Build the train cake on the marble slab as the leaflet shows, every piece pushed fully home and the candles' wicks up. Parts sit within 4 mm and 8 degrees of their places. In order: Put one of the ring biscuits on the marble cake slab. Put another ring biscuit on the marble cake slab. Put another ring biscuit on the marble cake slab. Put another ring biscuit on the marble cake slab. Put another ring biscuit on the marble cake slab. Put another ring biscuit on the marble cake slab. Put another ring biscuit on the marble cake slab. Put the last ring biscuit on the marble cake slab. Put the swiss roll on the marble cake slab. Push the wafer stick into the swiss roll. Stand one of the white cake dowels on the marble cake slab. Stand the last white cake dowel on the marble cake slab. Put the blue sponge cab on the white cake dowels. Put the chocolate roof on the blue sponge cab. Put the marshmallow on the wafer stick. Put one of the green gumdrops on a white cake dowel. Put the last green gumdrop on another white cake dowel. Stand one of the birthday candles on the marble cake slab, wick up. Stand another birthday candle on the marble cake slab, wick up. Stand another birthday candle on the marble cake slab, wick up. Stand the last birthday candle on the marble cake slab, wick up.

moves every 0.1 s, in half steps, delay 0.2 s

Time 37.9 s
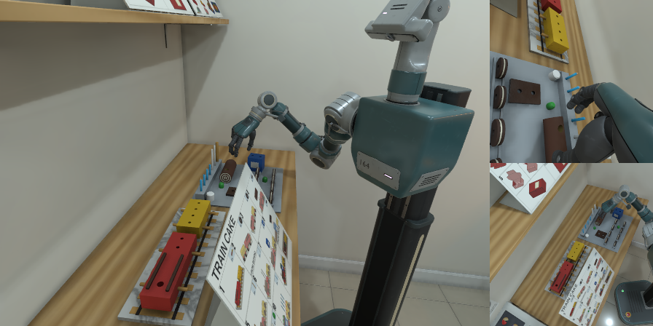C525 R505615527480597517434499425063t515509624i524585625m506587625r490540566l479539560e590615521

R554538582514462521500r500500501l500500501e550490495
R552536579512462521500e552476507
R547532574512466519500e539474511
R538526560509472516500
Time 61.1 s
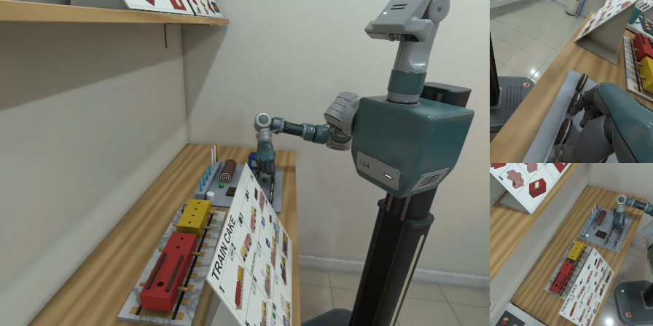C525 R535638515524597497486501401031t515515624i514579625m506543574r490540566l479539560e602599531

hold
hold
Rt500503500i500497500
Rt500505500i500495500
Rt500505500i500495500
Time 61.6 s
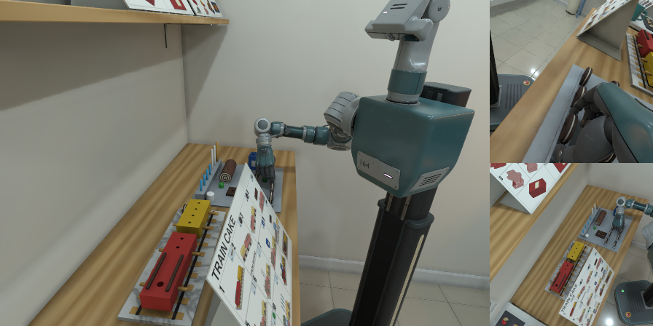C525 R535641516524597497486500401031t515515624i514578625m506543574r490540566l479539560e603600530

Rt500505500i500499500
Rt500503499i501496499
Rt500507499i501491499m500500497r500500498l500501498
Rt501510498i502487498r500500497l501500497
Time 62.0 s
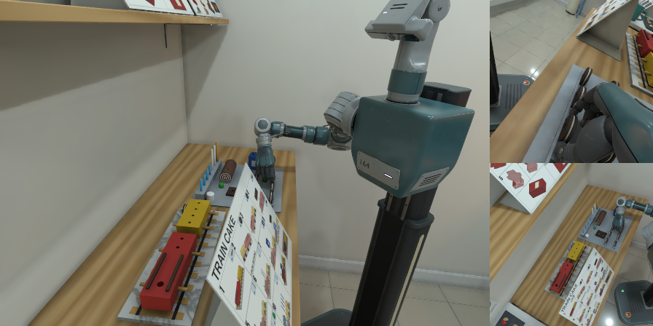C525 R535641516524597497486500401026t515519625i515576625m506543574r490540566l479539560e603600530

Rt501511498m500500497r500500497l501501497
Rt501512498i501488498m500500497r500500497l501501497
Rm500500497r500500497
Rm500500497r500500497l500500498
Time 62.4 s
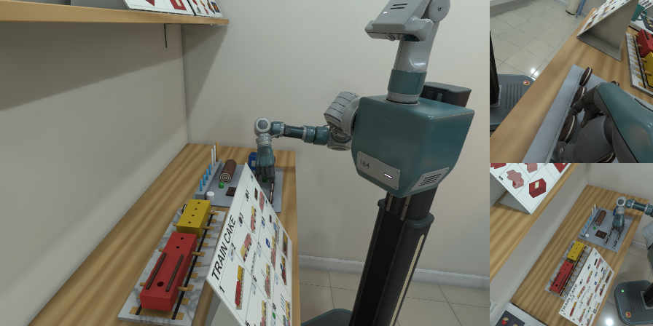C525 R535641516524597497486500401025t515519624i515574625m506544570r490540562l479540556e603600530

Rm500500497r500500497l500500498
hold
R499500496m500500497r500501497l500501498
R497502495
hold
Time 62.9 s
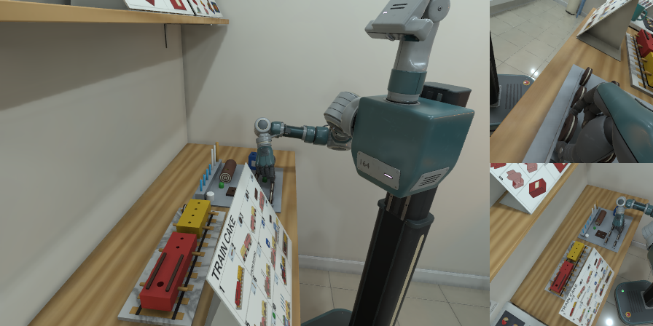C525 R535641516524597497486500401025t515519624i515574625m506544566r490540559l479540553e603600530

Rm500501498r499501499l500501499
hold
hold
R500478498r500502499
R497456495
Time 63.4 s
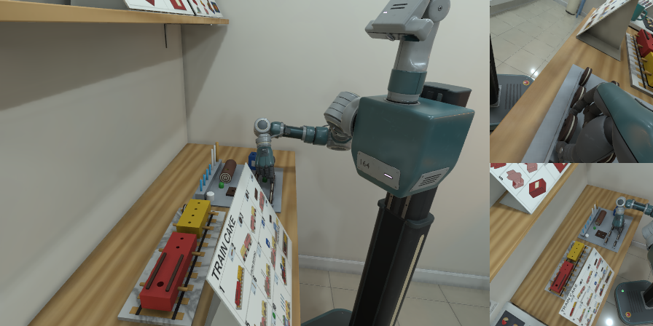C525 R535642515524597497486500401026t515519624i515574625m506545563r490542556l478542551e602600530

R487442487498500500500
R475442476496500499500
R456446459494500501500
R438452445494500501500
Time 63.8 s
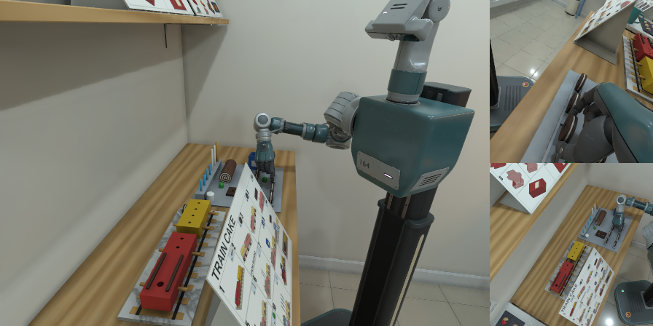C525 R533633514524597496486500401026t515519624i515574625m506545563r490543556l478542551e599598532

R427460434492500500500
R420466429491500502500
R418474426491500502500e413486513
R418478426491500502500e411480511
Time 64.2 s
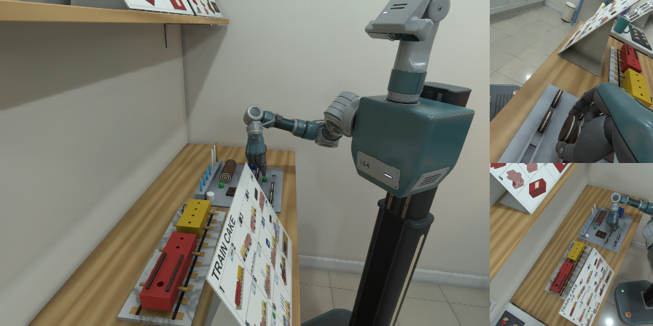C525 R520624503524597491486495401026t515519624i515574625m506545563r490543556l478542551e585598535

R416484426491500502500e410478507
R416488426491500502500e410478500
R417492424491500502500e410470498
R417494424489500504500e411464495
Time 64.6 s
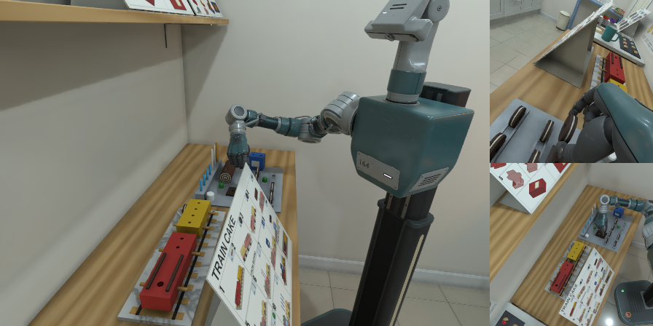C525 R503620488523596486487489401026t515519624i515574625m506545563r490543556l478542551e566593537

R417498424489500504500
R416500426491502504500
R421502431491502504500
R430504437491502504500
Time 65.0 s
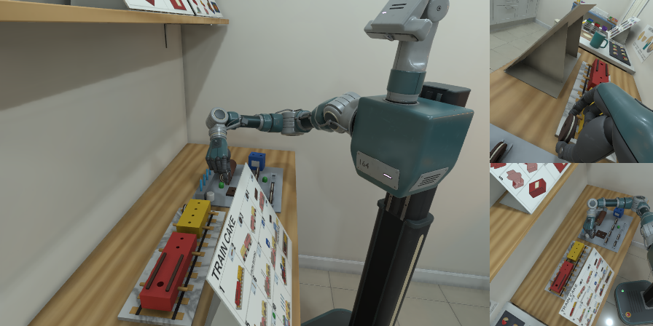C525 R486619472523595480488483402026t515519624i515574625m506545563r490543556l478542551e547585535

R430506437491500504500
R425510430491500502500
R418514424491500502500
R416520424491500502500
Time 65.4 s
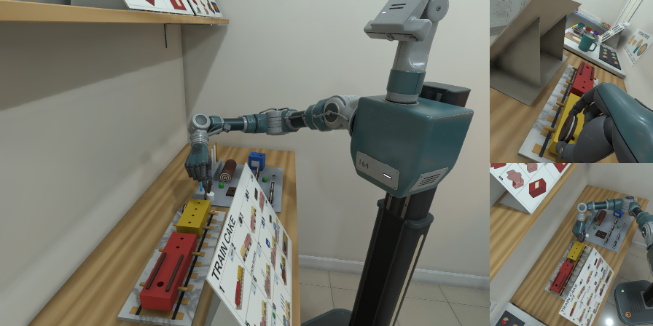C525 R470620460521594475487477403026t515519624i515574625m506545563r490543556l478542551e532590524

R424526428491500504500
R433532434493500503500
R446540447493500503500
R459548462493500503500
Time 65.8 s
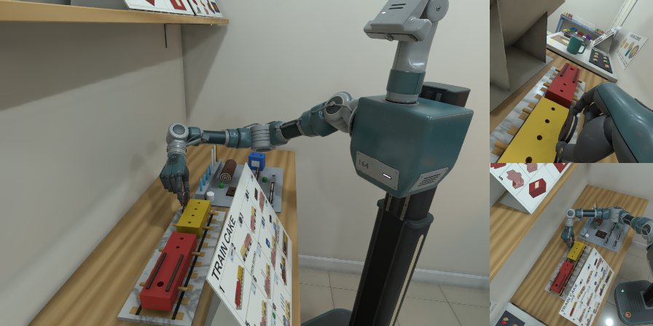C525 R454624445521593469488471405026t515519624i515574625m506545563r490543556l478542551e519597505

R475556476495500503500
R489556487495500503500
R497544493
R502522498
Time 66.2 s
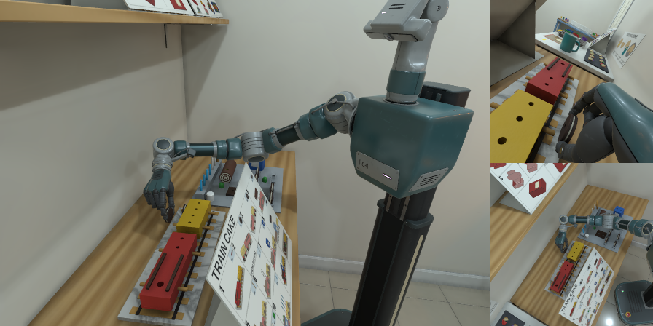C525 R446635437521591465488467406026t515519624i515574625m506545563r490543556l478542551e514599494

hold
hold
hold
hold
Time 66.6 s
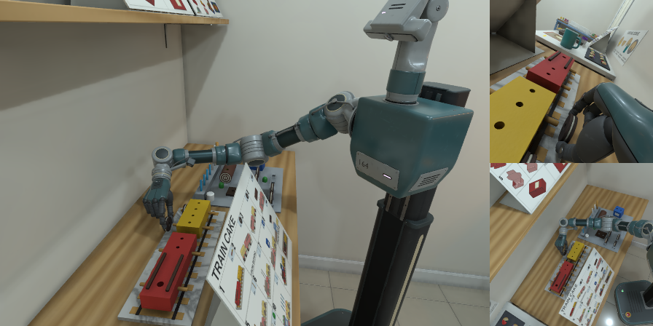C525 R445639437520591464488466407026t515519624i515574625m506545563r490543556l478542551e514600493

hold
hold
R506498501
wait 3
R511498496
R518498494500498500500
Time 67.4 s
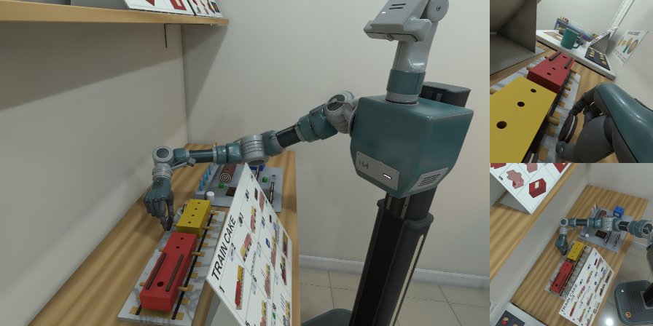C525 R445639438520591464488466407026t515519624i515574625m506545563r490543556l478542551e515601493

R521500497
R519498496
R521498497
R523498497
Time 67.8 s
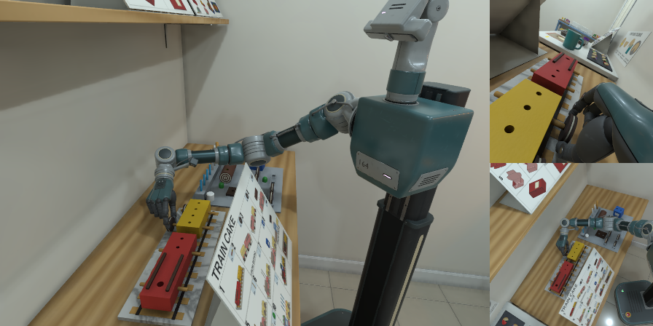C525 R449639437520591465489466406026t515519624i515574625m506545563r490543556l478542551e517602496

R525500497
R525500497
R517498496
hold
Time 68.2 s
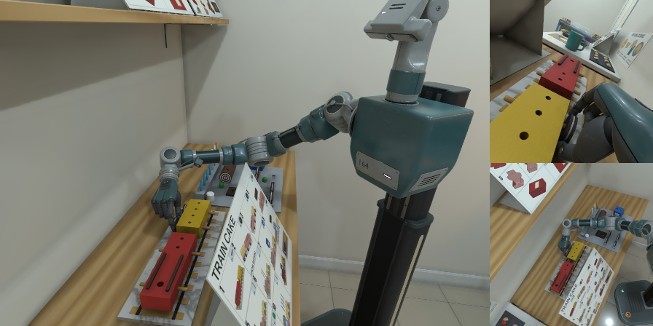C525 R453639436520591465489466406026t515519624i515574625m506545563r490543556l478542551e520604499

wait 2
Rt501506499i501494499
Rt499500500i500499500
Rt500499500i500501500
Rt500499500i500502500
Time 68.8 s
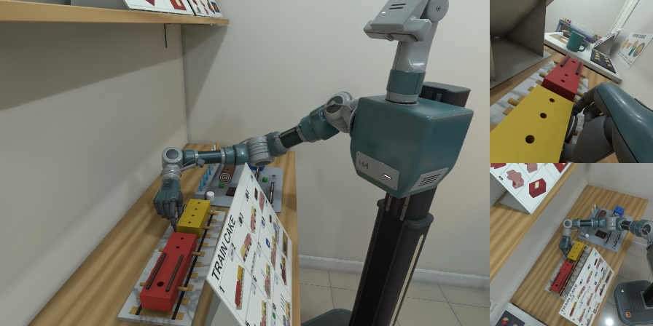C525 R453639436520591465489466407026t514518624i515574625m506545563r490543556l478542551e521604499

Rt501498500i500502500
Rt501497500i500503500
hold
hold
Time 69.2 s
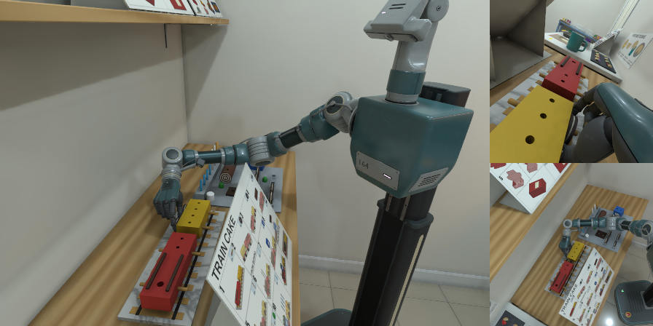C525 R453639436520591465489466407030t514516624i515577625m506545563r490543556l478542551e521604499

hold
hold
R496478501t500499500e491486504
R491458502
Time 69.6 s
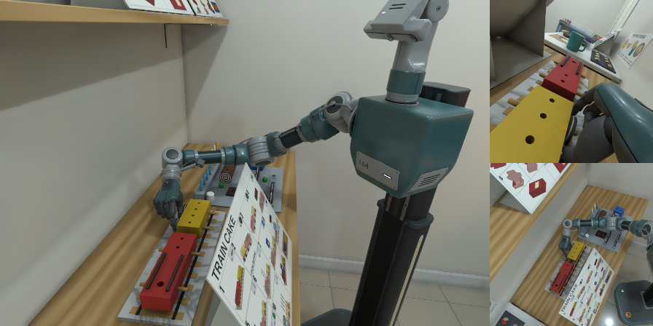C525 R453639436520591465489466407032t514515624i514578625m506545563r490543556l478542551e521604499

R496446509502500500500m500500501r500499501l500500501
R509448514504500501500m500499505r500499502l500500502
R528452533506502501500t500501500m500500506r500498506l501498505
R544458549508502502500t501501500m500500506r500499504l500499503
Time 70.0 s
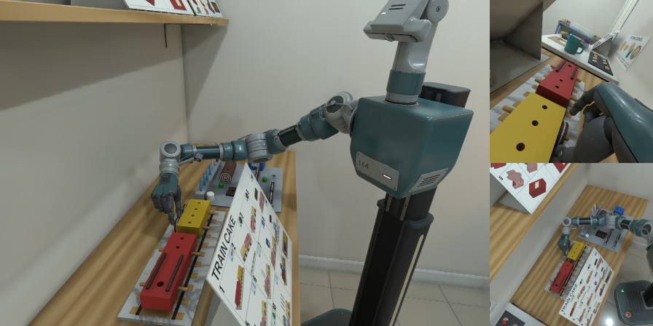C525 R452632437520592465489467406033t514514624i515579625m506545564r490543556l478542552e519600502

R561470565508500502500m500500506l501497504
R572480571508500502500r500498503l501499504
R580492575510502500500m500500503r500498504l501499503
R582498574510502500500
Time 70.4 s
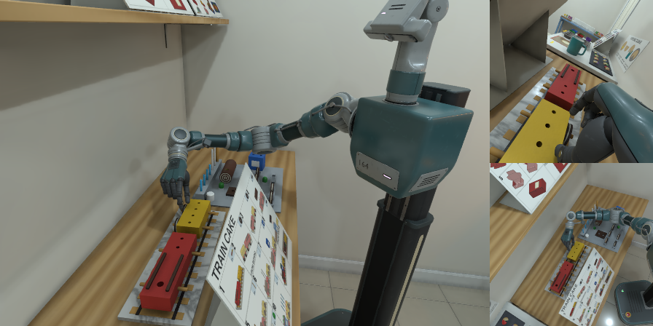C525 R461624448518594470489472405032t515515624i515579625m506544572r490541561l478539556e529595517

R580504565510500500500r500500502l500500501
R579506559510498500500r500501501e575488548
R581510559510500500500r500501501e585530525
R586516564511502498500e595544517
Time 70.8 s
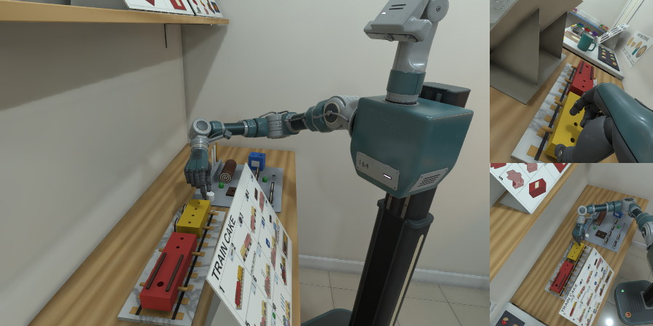C525 R477624463517596477488478403032t515515624i515579625m506544574r490539565l479539559e544587532

R590516565511500498500
R593516562513500499500
R593516560512500501500
R594518558510502500500
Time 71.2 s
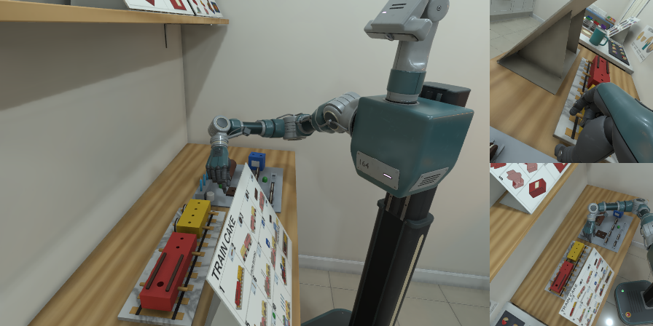C525 R494627476516597483488485402032t515515624i515579625m506544574r490540566l479539559e564594535

R594516556511502498500
R595516554511502498500
R595514552513500499500e600500492
R593514550511500498500e599494487
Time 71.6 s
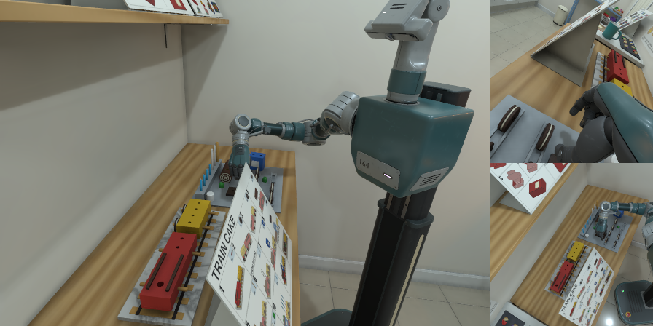C525 R512629488515598490486492401032t515515624i515579625m506544574r490540566l479539559e585598535

R581512541509500498500
R563510530507502497500
R537506517
R513504507502500498500
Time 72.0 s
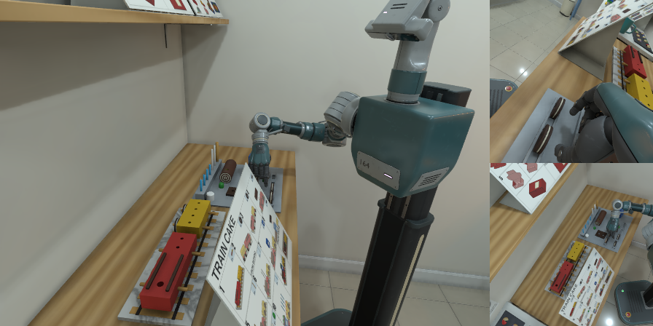C525 R530632498515599497486499401032t515515624i515579625m506544574r490540566l479539559e603597532

R500502500
hold
hold
hold
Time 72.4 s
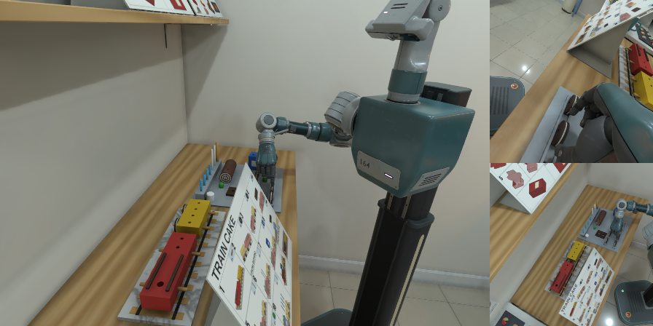C525 R533632499516599498486500401032t515515624i515579625m506544574r490540566l479539559e605597531

hold
R499502496
R497502495
hold
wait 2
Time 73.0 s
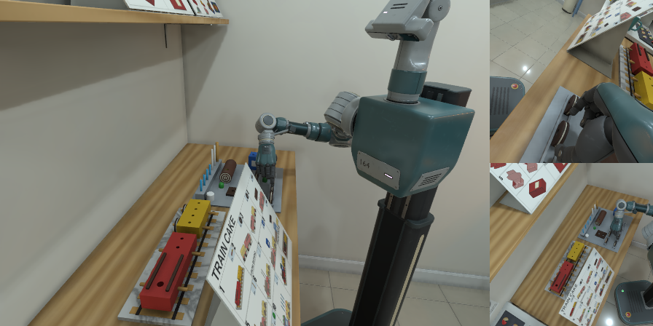C525 R532633499516599498486500401032t515515624i515579625m506544574r490540566l479539559e604597531

R498518498
R498536498
R498544498
R500540498
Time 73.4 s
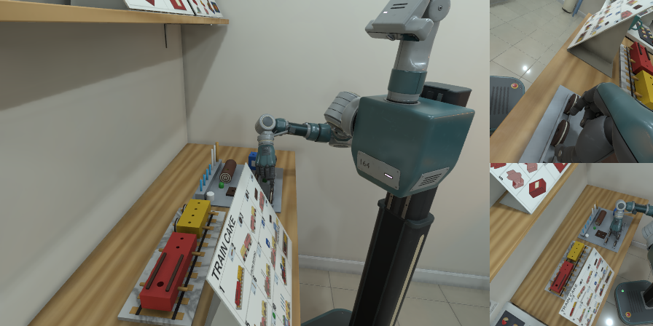C525 R532636499516599498486500401032t515515624i515579625m506544574r490540566l479539559e604598531

R500524498
R500510498
hold
Rt500503500i501497500
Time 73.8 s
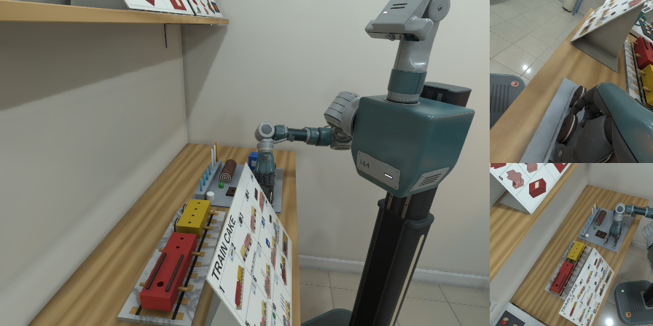C525 R532642499516599498486500401032t515515624i515579625m506544574r490540566l479539559e605599530

Rt500505500i501495500
Ri500495500
Rt499500500i500499500
Rt500503500i500496500
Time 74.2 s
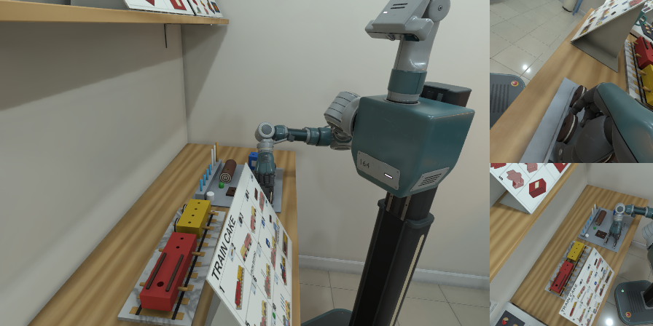C525 R532642499516599498486500401027t515518624i515576625m506544574r490540566l479539559e605599530

Rt501508499i501492499m500500497r500500498l500500498
Rt501512498i501489498r500500497l501500497
Rm500500497r500500497
Rt501512498i501488498m500500497r500500497l501501497
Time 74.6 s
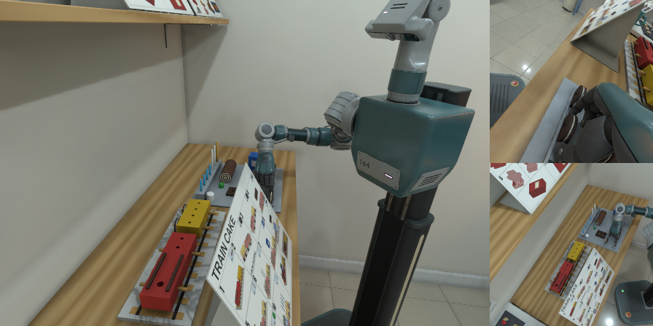C525 R532642499516599498486500401026t515519624i515574625m506544572r490540564l479539558e605599530

Rm500500497r500500497
Rm500500497r500500497l500500498
Rm500500497r500500497l500500498
R498488498
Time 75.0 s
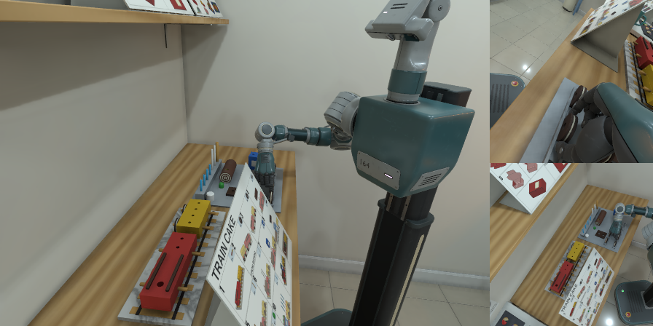C525 R532642499516599498486500401025t515519624i515574625m506544568r490540560l479540555e605599530

R498464498m500500497r500501498l500501498
R497448493
R492446488500500502500
R479454475t500512498m500501498r499501499l500501499
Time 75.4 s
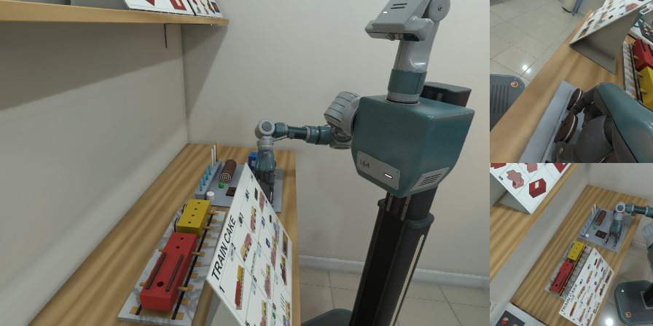C525 R532636499516599498486500401025t515519624i515574625m506544564r490541558l479541552e604598531

R460462458498500500500
R441472442496498499500
R428478429r500501499
R421482421496500501500e397488520
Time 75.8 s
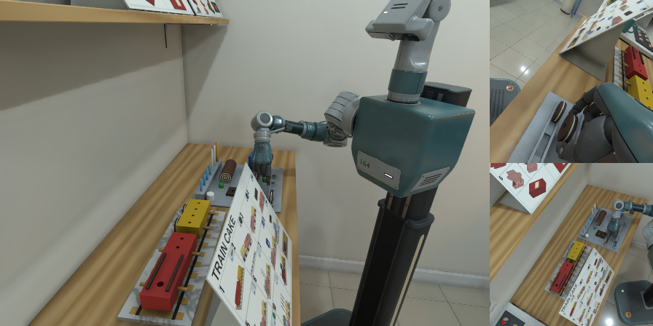C525 R525628491515599497486499401026t515519624i515574625m506545563r490541557l478542551e594598534

R420484417496500501500
R420486417496500501500
R420488417495500503500
R420490417493500503500
